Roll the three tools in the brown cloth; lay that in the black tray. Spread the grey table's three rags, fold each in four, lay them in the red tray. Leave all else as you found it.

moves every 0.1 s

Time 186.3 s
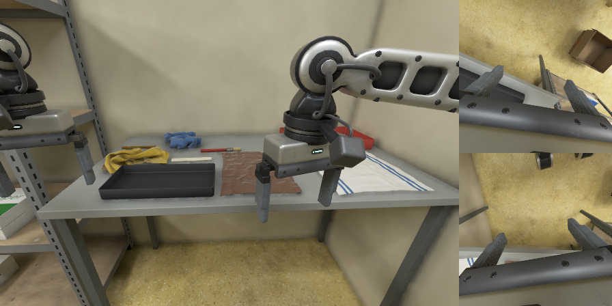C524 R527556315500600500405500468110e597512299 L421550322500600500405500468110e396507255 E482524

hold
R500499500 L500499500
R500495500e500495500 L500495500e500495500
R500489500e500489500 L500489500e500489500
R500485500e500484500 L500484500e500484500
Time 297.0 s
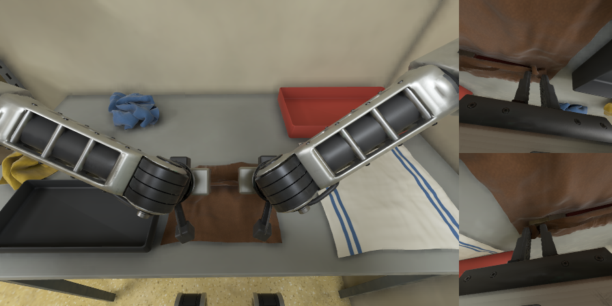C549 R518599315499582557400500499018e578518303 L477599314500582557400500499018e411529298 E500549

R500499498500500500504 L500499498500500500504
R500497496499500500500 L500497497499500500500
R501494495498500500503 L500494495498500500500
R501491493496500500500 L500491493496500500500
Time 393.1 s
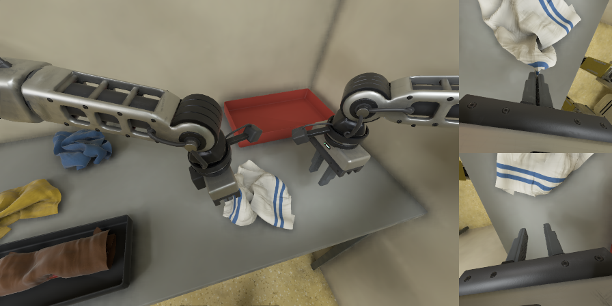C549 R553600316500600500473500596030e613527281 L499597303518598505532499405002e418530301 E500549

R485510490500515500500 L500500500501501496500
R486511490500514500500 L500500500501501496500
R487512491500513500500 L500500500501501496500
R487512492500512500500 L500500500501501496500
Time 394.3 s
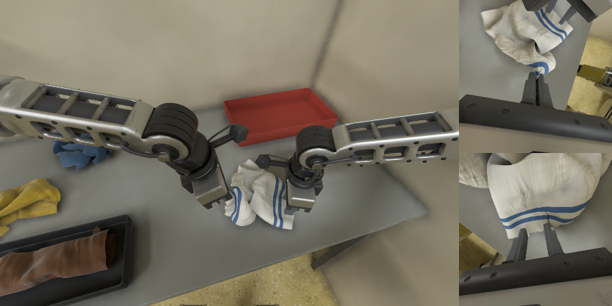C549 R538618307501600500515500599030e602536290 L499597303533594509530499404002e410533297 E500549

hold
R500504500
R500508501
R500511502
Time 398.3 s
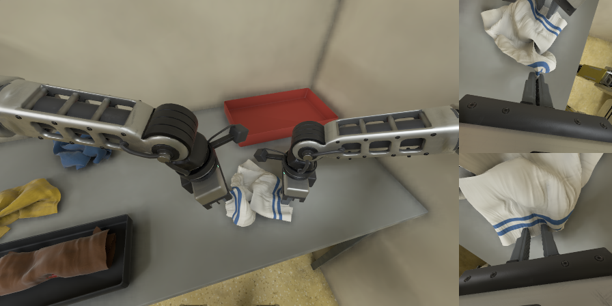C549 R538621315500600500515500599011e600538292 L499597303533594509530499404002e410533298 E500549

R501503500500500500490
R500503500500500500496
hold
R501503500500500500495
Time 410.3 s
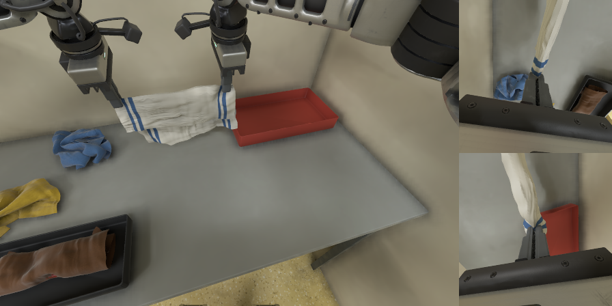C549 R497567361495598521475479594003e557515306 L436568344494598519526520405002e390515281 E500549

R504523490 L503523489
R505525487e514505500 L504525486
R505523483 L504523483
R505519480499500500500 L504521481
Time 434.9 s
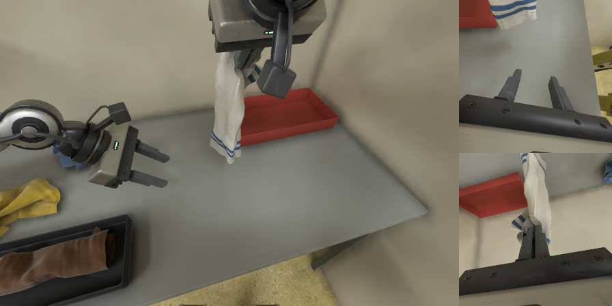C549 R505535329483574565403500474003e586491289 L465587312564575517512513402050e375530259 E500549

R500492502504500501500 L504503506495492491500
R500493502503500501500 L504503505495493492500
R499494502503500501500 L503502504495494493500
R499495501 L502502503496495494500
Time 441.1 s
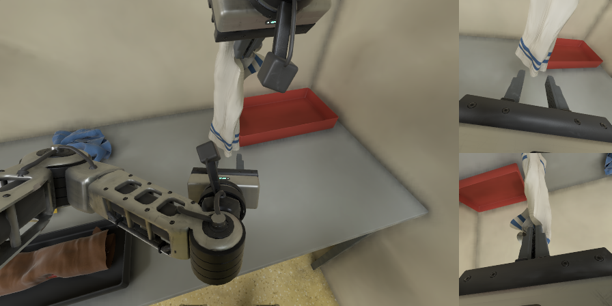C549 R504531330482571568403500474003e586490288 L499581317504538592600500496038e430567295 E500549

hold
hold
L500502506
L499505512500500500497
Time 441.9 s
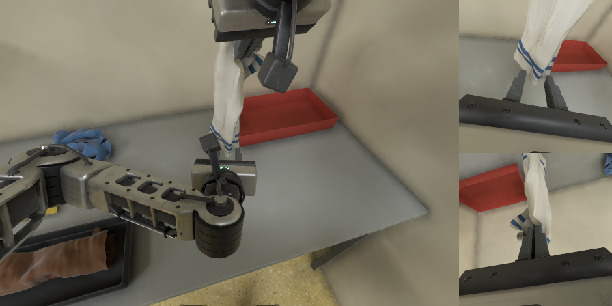C549 R504531330482571568403500474003e586490288 L499584325504538593600500496035e428566294 E500549

L500502506
hold
L500500500
L500500500500501500490
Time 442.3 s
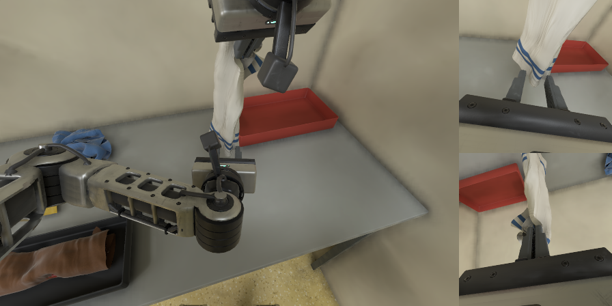C549 R504531330482571568403500474003e586490288 L499585326504538593600500496032e427566294 E500549

hold
hold
L500501500
L500501501500500500485
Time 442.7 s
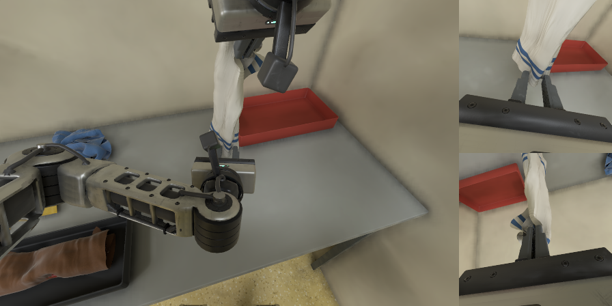C549 R504531330482571568403500474003e586490288 L499585326505538592600500495012e427566294 E500549

hold
L500500500500499500497
L500500500500499500495
L500500500500500500500
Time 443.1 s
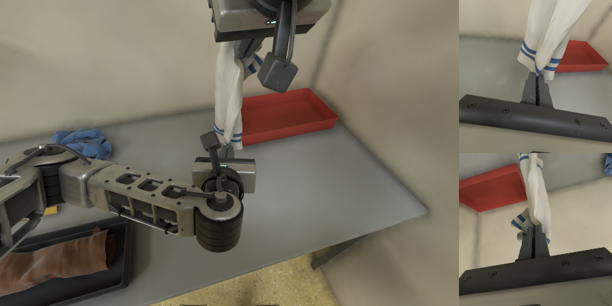C549 R504531330482571568403500474003e586490288 L499585326504538593600500496003e427566294 E500549

L500500501
hold
hold
hold
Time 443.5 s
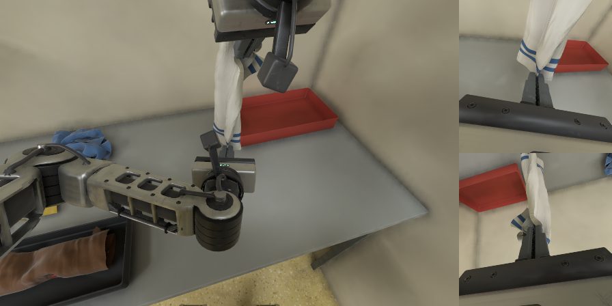C549 R504531330482571568403500474003e586490288 L499585327504538592600500495003e427566294 E500549

hold
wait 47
L501500501 B500500501
R501500500 B500500503
R502500500500501500500 L502500500500501500500 B500500505
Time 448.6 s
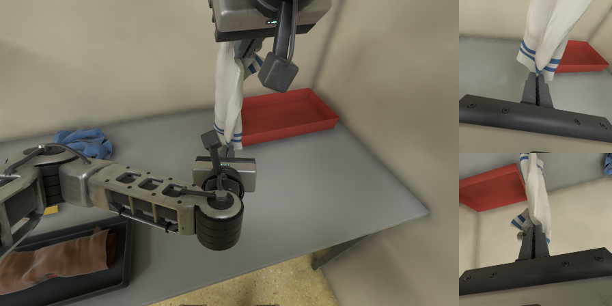C549 R505531330482571568403500474003e587490288 L499585327504538592600500495003e427566295 E500549

R503500500 L503500500 B500500508
R504500500500501500500 L504500500500501500500 B500500511
R506500500500501500500 L506500500500501500500 B500500514
R508500499500502500500 L508500500500502500500 B500500516
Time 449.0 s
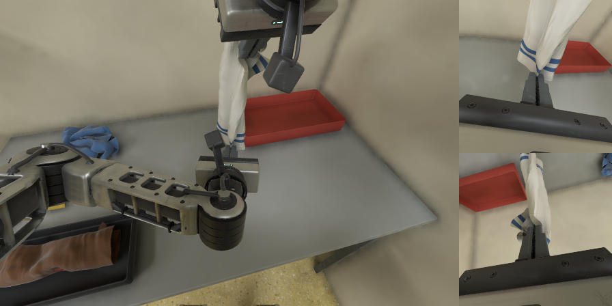C549 R507531330483571569403500476003e588490287 L501585327506538592600500493003e428566295 E500549

R510500499500503500490 L509500500500503500500 B500500519
R511500499500503500500 L511500499500503500500 B500500520
R512500499500503500500 L512500499500503500500 B500500521
R514500499500504500500 L514500499500504500500 B500500522
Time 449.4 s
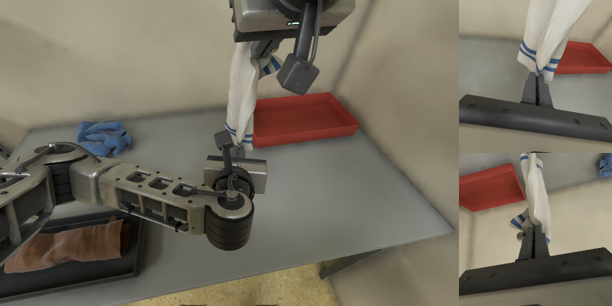C549 R512531329486571569402500480003e591491285 L506585327510538592599500489003e431566296 E500549

R516500498500504500500 L515500499500504500500 B500500524
R516500498500504500500 L516500499500504500500 B500500524
R516500498500504500500 L516500499500504500500 B500500523
R517500497500505500500e509498491 L517500498500505500500 B500500523
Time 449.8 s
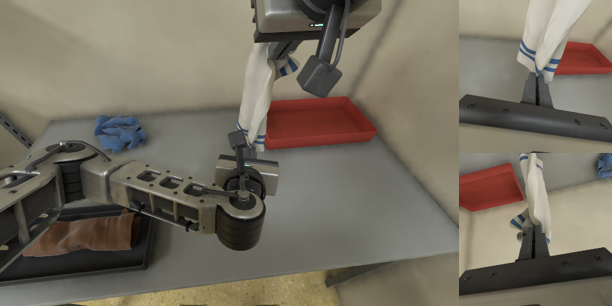C549 R519532328490571570401500487003e596492283 L513585326516538591599500483003e435566297 E500549

R517500497500505500500 L516500497500505500500 B500500522
R516499496500504500500 L516500497500505500500 B500500521
R516500497500504499500 L516500497500504500500 B500500519
R515500497500504500500 L515500498500504500500 B500500518
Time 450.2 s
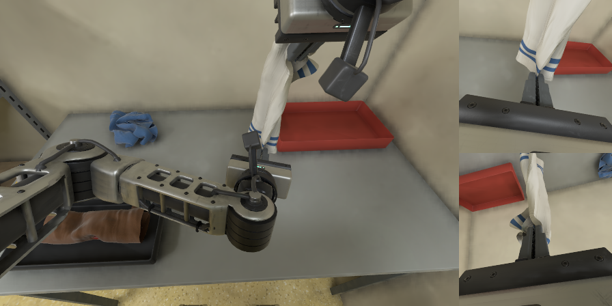C549 R525532327495571571400501493003e600492279 L520585325522538590597500476003e439565297 E500549

R514500497500504500500 L513500497500504500500 B500500515
R513499496500504500500 L512500497500504500500 B500500513
R511500496500503500500 L511500497500503500500 B500500510
R509500497500502500500 L509500498500502500500 B500500508
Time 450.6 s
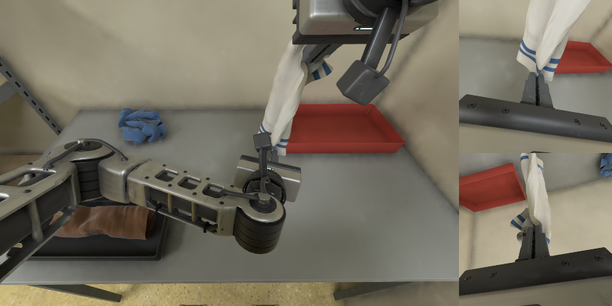C549 R531531325499571571400500498003e603493277 L525585324526538589596500471003e441565297 E500549

R508500498500502500500 L508500499500502500500 B500500505
R506500498500502500500 L506500499500502500500
R505500499 L505500498
R504500499500501500500 L504500498500501500500
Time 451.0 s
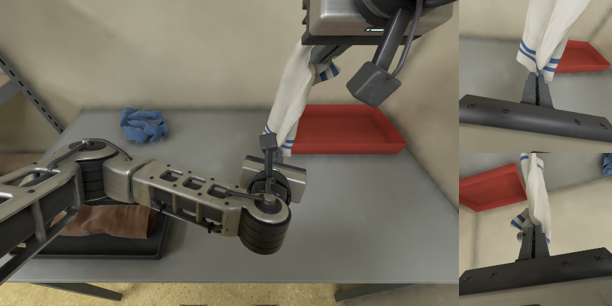C549 R533531325500571571400500500003e604493276 L527585323528538588595500469003e443565297 E500549

hold
hold
L500500500
hold
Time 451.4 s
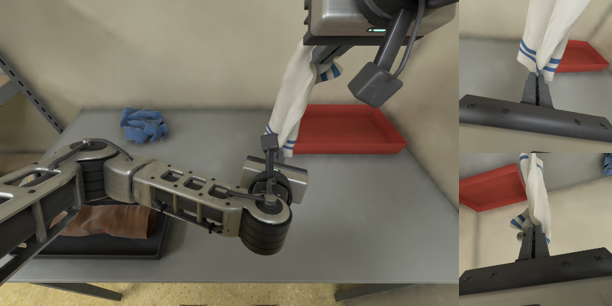C549 R534531325501571571400500501003e605493276 L528585323529538588595501469003e443565297 E500549

L498499500
R500500502 L491496502
R500500503 L485493503499501500500
R500500504 L480491504
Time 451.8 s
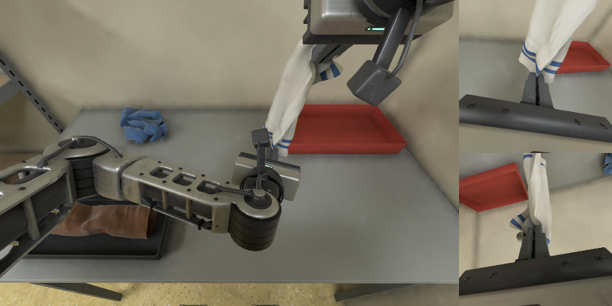C549 R534531325501571571400500501003e605493276 L523583324529539587595500468003e439564297 E500549

R500501504 L478490505498502501500
R500501505 L476488506
R499500505 L475487506498501501500
R499500506 L475487506498501500500
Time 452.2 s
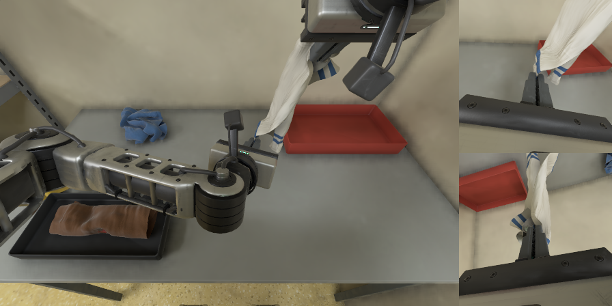C549 R533532327501571571400500501003e604494277 L513578326531541586594500466003e428560298 E500549

R500500506 L475486507498501500500
R501501508 L475484508497500501500
R501501509 L475482509497499501500
R500501510499500500500 L475479511496499501500
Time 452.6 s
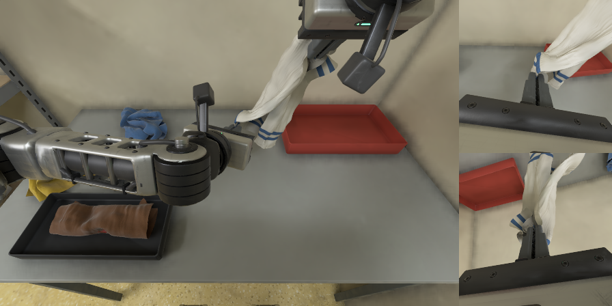C549 R534532331501571571400500501003e604495277 L502571330530545584594500466003e416553296 E500549

R500501511 L475478512496499501500
R500501513499500500500 L475476513496499502500
R500501513498500500500 L476476513496499502500
R500501513 L479476514496498502500
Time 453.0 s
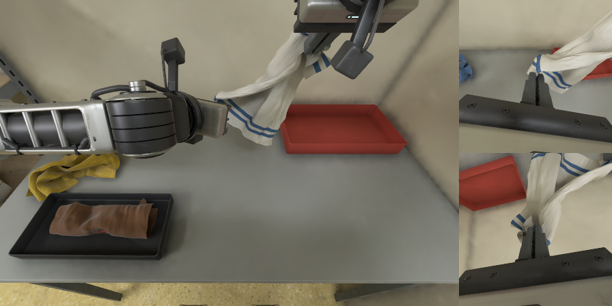C549 R533532336501573569400500501003e603496279 L492561335528551581595500467003e406544293 E500549

R500502513499500500500 L481477514496497501500
R500502515499500500500 L484477515496497501500
R500501516499500500500 L485477517496497502500
R500501517499500500500 L487476518496497502500
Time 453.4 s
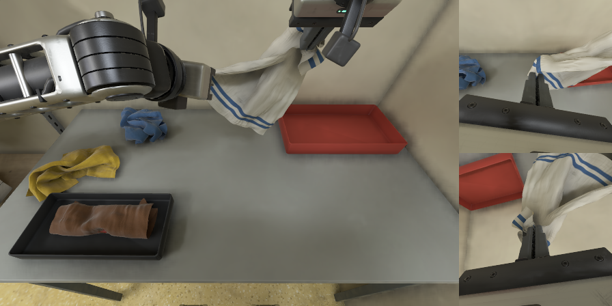C549 R533533343501574567400500501003e601497282 L485551342523556579596500471003e402537292 E500549

R500501517498500500500 L488475519496496501500
R500501518 L488475520496495501500
R499501518499500500500 L489476519496495501500
R500502516499500500500 L491478518496495501500
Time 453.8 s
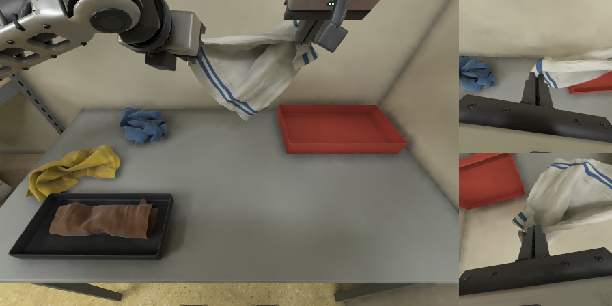C549 R533534350501575566400500501003e599498284 L480540350518561577598500478003e403530293 E500549

R500502514499500500500e495499504 L492481516497496501500
R500501512499500500500 L492484514498496501500
R500500509 L494488510498497500500
L496494505499498500490
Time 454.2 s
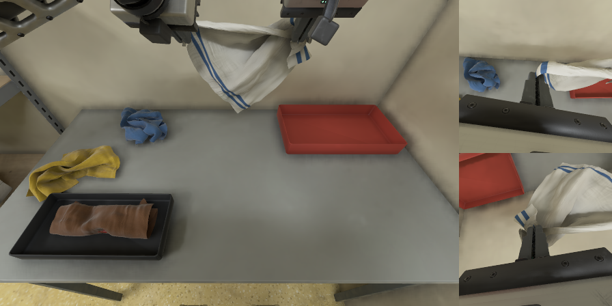C549 R533534355500576565400500500003e597498286 L478535355514564575598500482003e405526295 E500549

hold
hold
R502500500
hold
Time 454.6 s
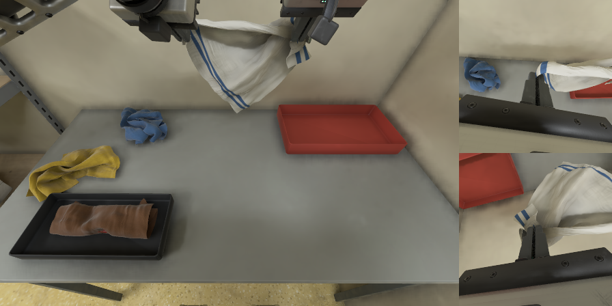C549 R533534355500576565400500500003e597498286 L478534355514564575598500482003e406525295 E500549

hold
hold
hold
hold
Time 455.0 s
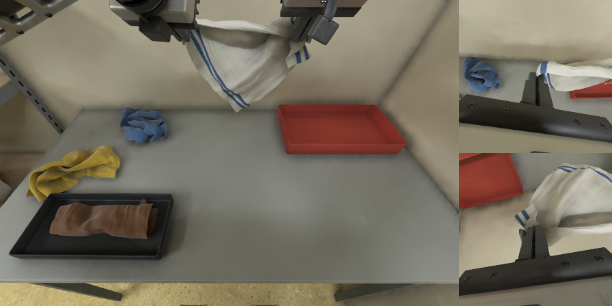C549 R533534355500576565400500500003e597498286 L478534355514564575598500482003e406525295 E500549

hold
hold
hold
hold
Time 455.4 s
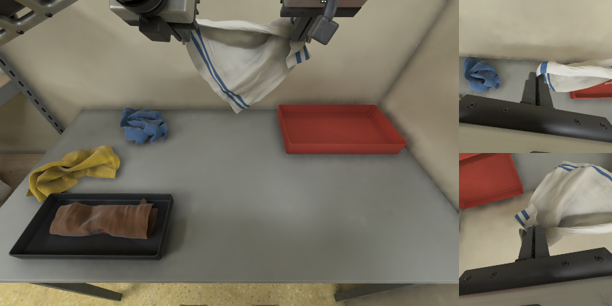C549 R533534355500576565400500500003e597498286 L478534355514564575598500482003e406525295 E500549

hold
R498506500499501500500 L501497500
R494511500497501500500 L504493500501500500500
R491516500497500500500 L506489500502500500500
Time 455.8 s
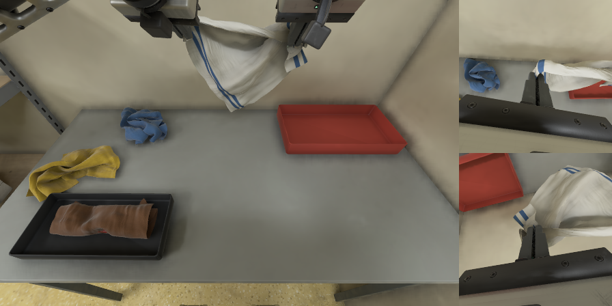C549 R531537355500578563400500501003e595498287 L479532355514564576598500482003e406524295 E500549

R490518499497500500500 L508488500
R491517499497500500500 L509487500502500499500
R493516500496500500510 L509487500502500499500
R496514500496500501508 L507487499502500499500
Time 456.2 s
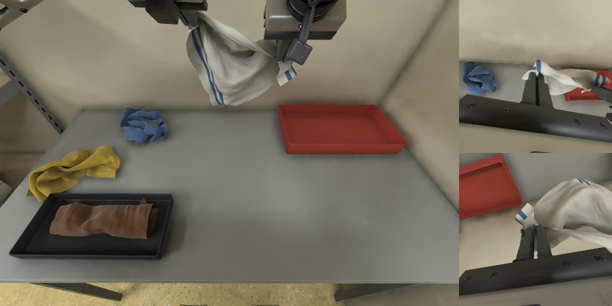C549 R528544355500581559400500501012e592500290 L482527355514562578598500482002e410522297 E500549

R498512499496501502522 L507486499502500500500
R500510498497502503500 L507486498503500500500
R500509498497503504513 L507487497503500499500
R500509497497503506500 L506489497503500499500
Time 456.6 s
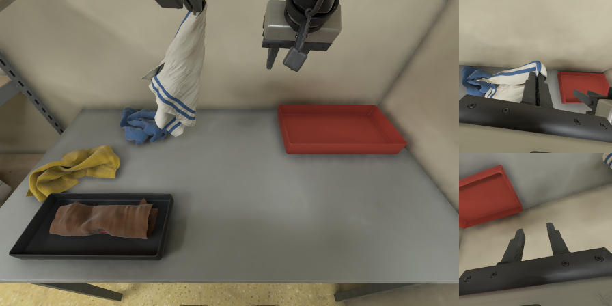C549 R527549354498584555400495504040e593503291 L485521354515558580598500482002e412519298 E500549

R500509497497503506500 L505491498
R501510497497504507500 L504494499501500500500
R502510497496505507500 L502495499501500500500
R504510497496506508500 L502496499
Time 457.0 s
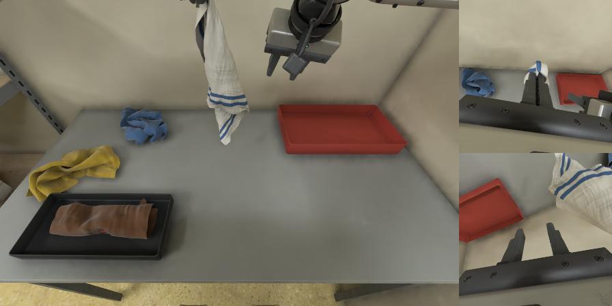C549 R528553353493586551402485511040e595506291 L486519354515557581598500482002e414517298 E500549

R505510497496506509500 L502496499501500500500
R507510496496507511500 L502497499
R508510496495508511500 L502497499501500499500
R509510495495509512500 L502497499
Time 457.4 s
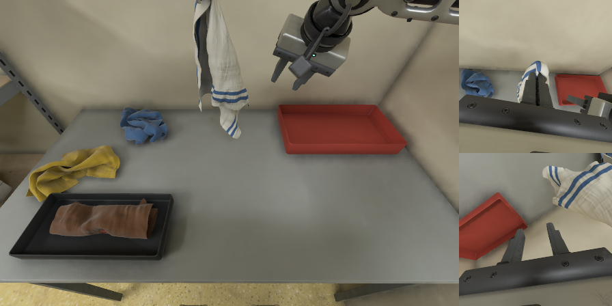C549 R531557351484587546407471523040e600510289 L487517353515556582598500482002e414517299 E500549

R509511495495509512500 L502497499501500500500
R510511496494509513500 L502498499
R510510496494510513500e514509489 L502498499
R509509496494510513500e514508488
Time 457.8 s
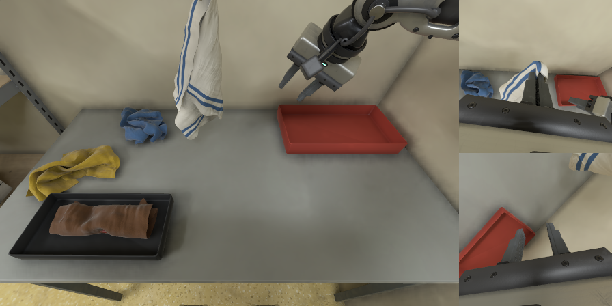C549 R535561350474587542418457539040e607514285 L488516353515555582598500482002e415516299 E500549

R508509495494510513500 L501498499501500500500
R508509496493510513500
R507509497493509512500 L501499499
R505508497493509512500
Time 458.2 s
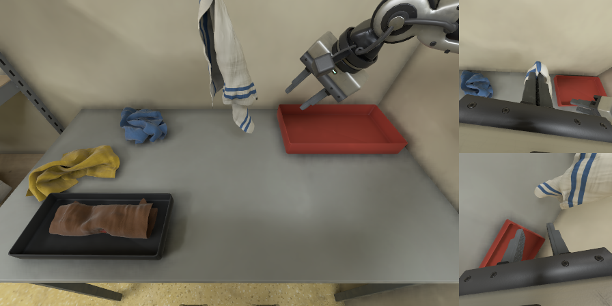C549 R538565348464585538434448554040e612519280 L488515352515555582598500482002e415515299 E500549

R502507497494509512500
R501507498494509512500
R500507499494508511500
R499507499493508512500
